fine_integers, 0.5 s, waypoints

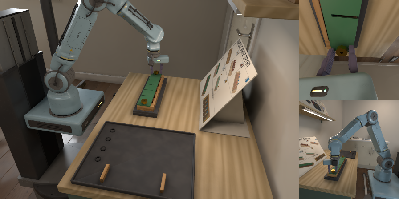R 466 213 67, 0 0 -100, -96 -29 0, 37. Base. Camera 655 -872 575, -16 84 -53, 98 20 2
46567,21258,6732,-25218,18698,32,3673,0,0,0

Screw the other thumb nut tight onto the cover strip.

47889,20007,6764,-31205,3614,19,3672,0,-20,0
